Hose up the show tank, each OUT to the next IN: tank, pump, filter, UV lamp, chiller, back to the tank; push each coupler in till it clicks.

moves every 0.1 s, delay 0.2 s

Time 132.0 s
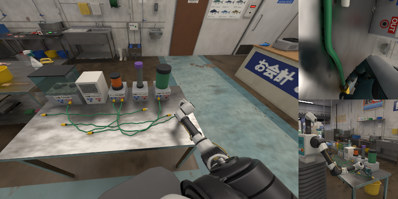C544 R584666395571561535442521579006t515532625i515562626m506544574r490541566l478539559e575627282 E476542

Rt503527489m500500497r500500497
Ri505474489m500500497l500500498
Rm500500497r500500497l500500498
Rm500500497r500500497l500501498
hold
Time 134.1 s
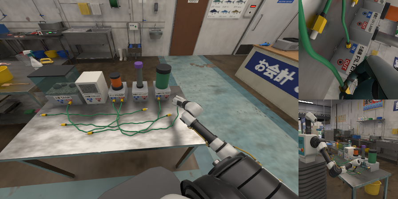C544 R559644394532545584405509531005t516532624i516560625m506545563r490543556l478542551e594618273 E476542

R476505512491482505500i502474488
R480507515489483504500t504527489
R486507516489486504500
R490505514489492502500
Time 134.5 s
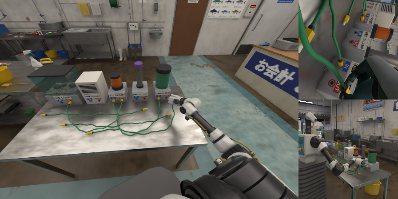C544 R547647399504555584400503503005t515533624i515560625m506545563r490543556l478542551e590616285 E476542

R494503509491497501500
R497501504
R499499500t503524491i504478491
Rt502516495i502486495
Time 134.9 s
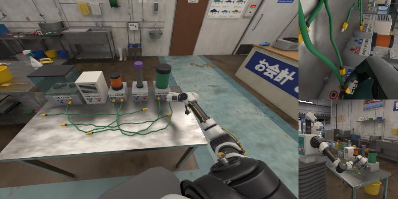C544 R543650404494565576400500493005t516533624i516560625m506545563r490543556l478542551e583616293 E476542

Rt502513496i502489496
R499499498
R499505499499500500500
R499511500498499499500
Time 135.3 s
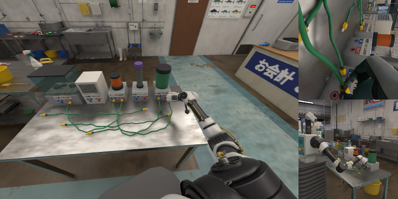C544 R543650404494565575400499493005t516533624i515561625m506545563r490543556l478542551e583616293 E476542

R498515502497499499500
R498515503497499500500
R498512505496499500500
R499507507497499500500
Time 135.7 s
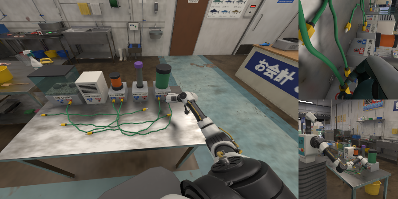C544 R543654405494567574400500492005t516533624i516561625m506545563r490543556l478542551e580617294 E476542

R499502505
hold
hold
hold
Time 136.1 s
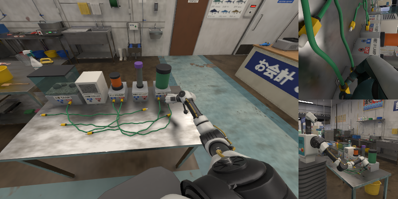C544 R542659407493570571400499490005t516533624i516561625m506545563r490543556l478542551e575617298 E476542

hold
hold
R499498500
R499497502
